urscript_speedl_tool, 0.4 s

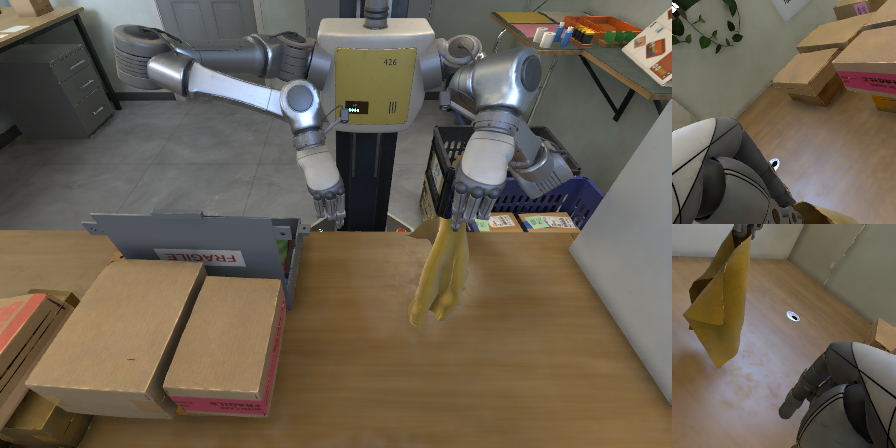R -8 491 545, 9 100 2, 28 0 -96, 24, tips 14 23 134, 17 79 136, 7 47 80, -11 44 71. L 201 399 422, -3 100 -8, 35 9 93, 0, tips 17 -42 135, 18 -56 136, 7 -49 67, -11 -46 60. Base. Camera 682, -1 69 72, 100 1 0

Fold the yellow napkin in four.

speedl(in_tool([0.000, 0.000, 0.000, 0.00, 0.00, 0.00]), a=5) # right
rq_move(196) # right
set_thumb([0.000, 0.000, 0.000]) # right
set_index([0.000, 0.000, 0.000]) # right
set_middle([0.000, 0.000, 0.000]) # right
set_ring([0.000, 0.000, 0.000]) # right
speedl(in_tool([0.000, 0.000, 0.000, 0.00, 0.00, 0.00]), a=5) # left
rq_move(254) # left
set_thumb([0.000, 0.000, 0.000]) # left
set_index([0.000, 0.000, 0.000]) # left
set_middle([0.000, 0.000, 0.000]) # left
set_ring([0.000, 0.000, 0.000]) # left
set_base([0.000, 0.000, 0.000])
